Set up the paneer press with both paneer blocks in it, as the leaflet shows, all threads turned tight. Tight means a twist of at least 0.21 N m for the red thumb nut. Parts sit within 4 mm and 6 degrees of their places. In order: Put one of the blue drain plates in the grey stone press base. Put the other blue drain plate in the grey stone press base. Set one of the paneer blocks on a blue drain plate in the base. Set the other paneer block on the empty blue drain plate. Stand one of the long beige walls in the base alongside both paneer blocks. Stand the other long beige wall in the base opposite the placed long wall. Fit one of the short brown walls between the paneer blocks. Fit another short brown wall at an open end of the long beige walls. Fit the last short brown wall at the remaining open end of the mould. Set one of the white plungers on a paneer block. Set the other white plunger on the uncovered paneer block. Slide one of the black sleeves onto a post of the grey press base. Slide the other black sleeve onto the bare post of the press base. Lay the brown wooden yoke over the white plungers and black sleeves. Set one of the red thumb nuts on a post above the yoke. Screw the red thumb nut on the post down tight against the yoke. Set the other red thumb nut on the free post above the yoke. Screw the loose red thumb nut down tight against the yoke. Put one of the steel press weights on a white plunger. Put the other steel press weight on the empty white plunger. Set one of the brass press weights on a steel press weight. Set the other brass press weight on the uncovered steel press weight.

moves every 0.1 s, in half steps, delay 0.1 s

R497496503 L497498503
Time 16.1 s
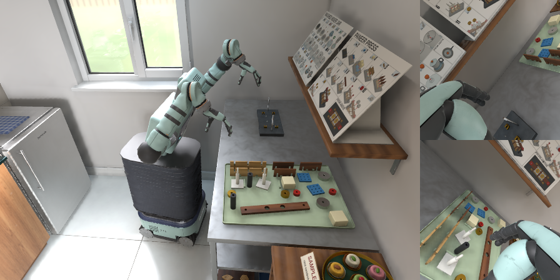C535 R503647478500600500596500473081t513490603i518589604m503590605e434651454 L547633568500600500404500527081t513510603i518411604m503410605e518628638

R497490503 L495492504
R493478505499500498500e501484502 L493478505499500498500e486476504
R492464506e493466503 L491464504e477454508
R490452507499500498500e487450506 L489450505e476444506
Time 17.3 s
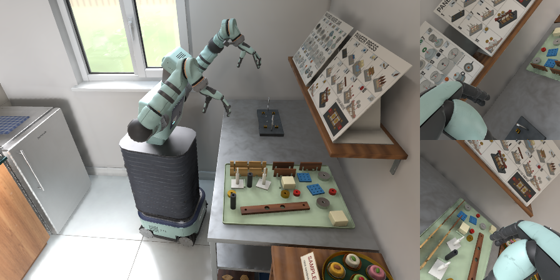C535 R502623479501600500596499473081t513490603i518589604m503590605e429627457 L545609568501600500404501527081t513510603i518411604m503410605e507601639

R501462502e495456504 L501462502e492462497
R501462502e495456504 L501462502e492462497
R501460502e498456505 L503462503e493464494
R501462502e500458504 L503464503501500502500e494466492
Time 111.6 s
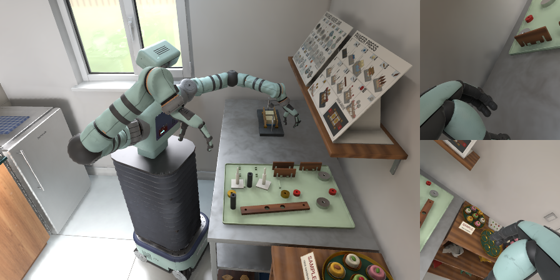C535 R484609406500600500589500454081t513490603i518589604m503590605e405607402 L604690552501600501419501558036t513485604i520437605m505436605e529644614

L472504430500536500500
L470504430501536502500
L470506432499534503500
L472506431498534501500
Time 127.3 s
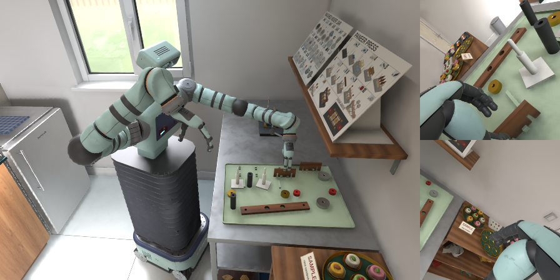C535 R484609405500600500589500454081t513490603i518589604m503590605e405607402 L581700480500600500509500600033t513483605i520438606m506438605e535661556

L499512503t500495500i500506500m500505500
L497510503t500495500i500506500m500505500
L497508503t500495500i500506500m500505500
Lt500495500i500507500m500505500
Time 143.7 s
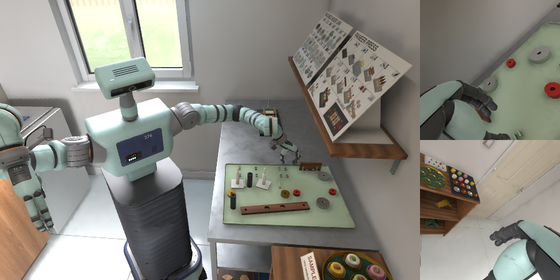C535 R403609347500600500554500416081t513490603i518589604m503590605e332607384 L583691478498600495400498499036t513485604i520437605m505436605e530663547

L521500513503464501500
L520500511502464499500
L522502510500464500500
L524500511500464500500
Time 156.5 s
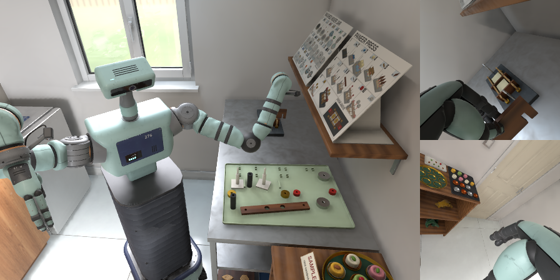C535 R403608348500600500554500416081t513490603i518589604m503590605e332607384 L578655537500600500491500400001t513469604i519456606m505456604e538666484

B502501530
B503502541
L502500504 B504502550
B505502559
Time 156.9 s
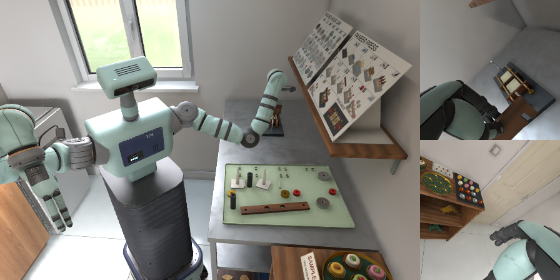C535 R416608347500600500561500421081t513490603i518589604m503590605e342607377 L574655550500600500500500400001t513469604i519456606m505456604e539666494

B506502566
B506503571
B506503574
B506503575
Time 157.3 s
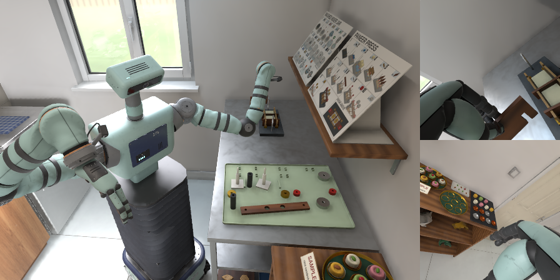C535 R446609349500600500576501435081t513490603i518589604m503590605e368607364 L561655580500600500520500402001t513469604i519456606m505456604e537666519

B506503574
B505502570
B505502565
B505502558
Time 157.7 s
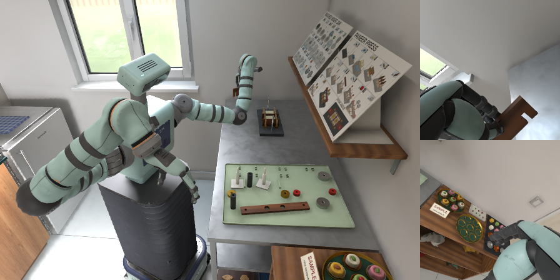C535 R479608360499600500589501453081t513490603i518589604m503590605e399607356 L538655611500600500541500409001t513469604i519456606m505456604e529666545

B504502549
B503501539
B502501528
B501501516
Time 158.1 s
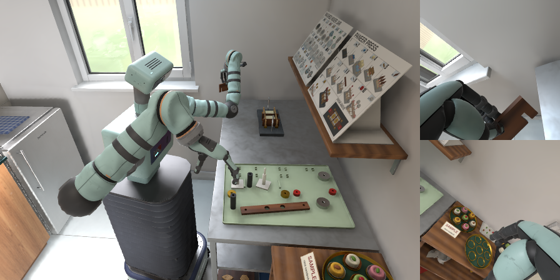C535 R500608371499600500595501468081t513490603i518589604m503590605e422607355 L519655629500600500555500417001t513469604i519456606m505456604e520666562

hold
hold
hold
hold
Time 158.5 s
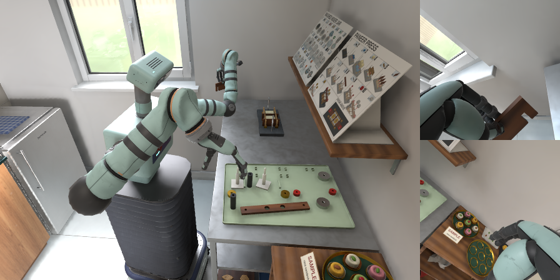C535 R503608374500600500596500471081t513490603i518589604m503590605e426607355 L515655631500600500557500418001t513469604i519456606m505456604e518666565

hold
hold
hold
hold
L522494495500502500500
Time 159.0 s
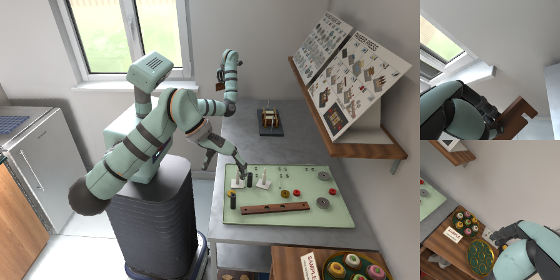C535 R503608374499600500596500471081t513490603i518589604m503590605e425607355 L515655631500600500557500418001t513469604i519456606m505456604e518666565

L549496492500506500500
L570510489499518498500
L582524488501530497500
L591532489501532497500
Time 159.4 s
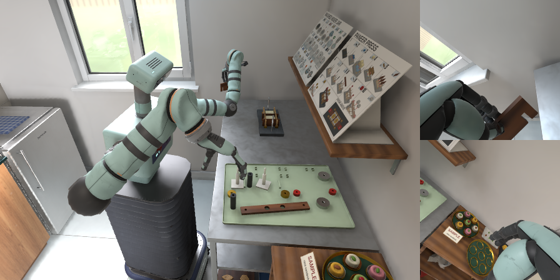C535 R503608373500600500596500470081t513490603i518589604m503590605e426607355 L525656630500600499552500414001t513469604i519456606m505456604e520665562

L595538487501530497500e498516486
L595540487501528497500e498514490
L595540487501528497500e499508494
L597538486501528497500e500502500
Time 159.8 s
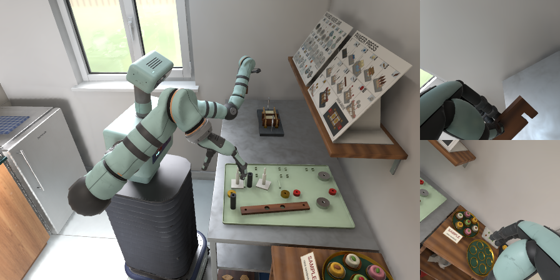C535 R503608373500600500596500471081t513490603i518589604m503590605e425607355 L546665627500600500531500405001t513469604i519456606m505456604e520667558

L597538486499528498500e500496504
L595540487498528496500
L593540488500530496500
L588538488500532496500
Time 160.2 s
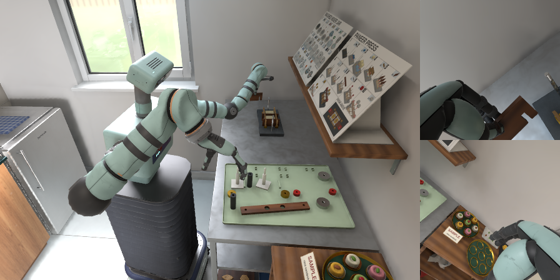C535 R503608373500600500596500471081t513490603i518589604m503590605e425607355 L568674624500600500510500401001t513469604i519456606m505456604e520666559

L582534488500532496500
L566532491500520496500
L546528495
L523514499501502497500
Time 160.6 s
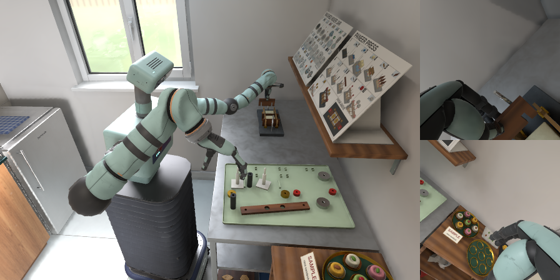C535 R503608374500600500596500471081t513490603i518589604m503590605e425607355 L587683621501600500490500401001t513469604i519456606m505456604e521661563

L504502500
hold
hold
hold
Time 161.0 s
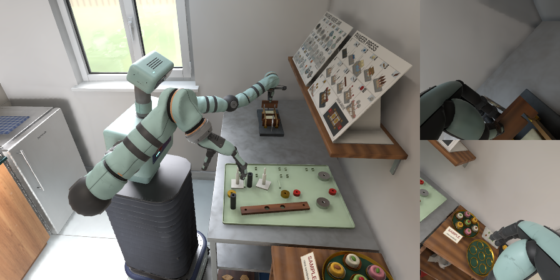C535 R503608374500600500596500471081t513490603i518589604m503590605e425607355 L590685621502600500489500401001t513469604i519456606m505456604e521658564

hold
L497496497507502495500
L494496496514502492500
L495498498
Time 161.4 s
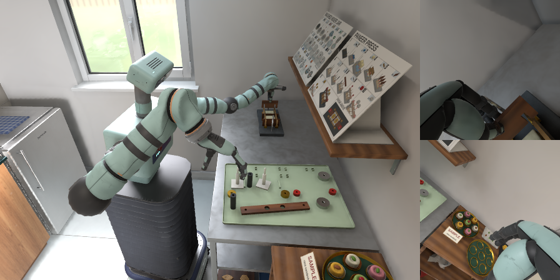C535 R503608374499600500596500470081t513490603i518589604m503590605e425607355 L590685621505600504488504401001t513469604i519456606m505456604e521660563

L497500499504500498500
L497502499
L497502499
L497508499
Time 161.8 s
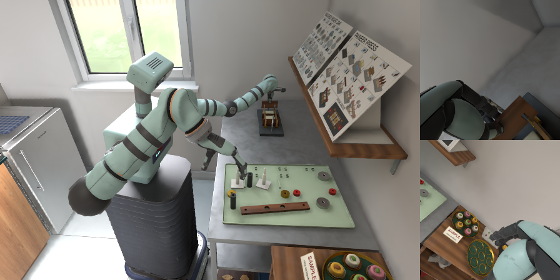C535 R503608374500600500596500471081t513490603i518589604m503590605e425607355 L590686621506600507488508401001t513469604i519456606m505456604e520665562

L497516499
L496522502
L496524502
L497520499
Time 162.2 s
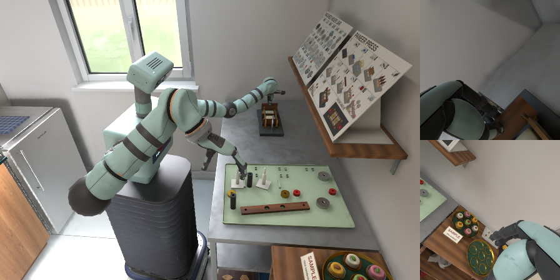C535 R503608373500600500596500471081t513490603i518589604m503590605e425607355 L590691621506600507488507401001t513469604i519456606m505456604e519667562

L497516499
L497516499
L497518499
L496516500
